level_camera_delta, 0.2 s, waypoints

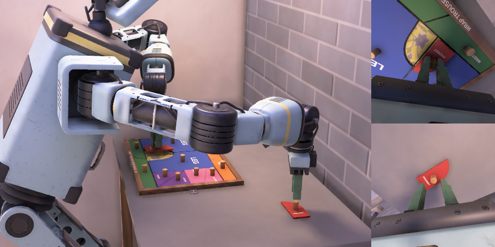R 291 636 1284, 1 100 1, 13 -1 99, 34. L -100 650 1683, 0 100 0, -63 0 78, 14. Base. Camera 696, 0 33 95, 100 0 0

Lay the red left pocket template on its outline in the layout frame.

R500514501500500501500 L499505499500500500486 B500500500
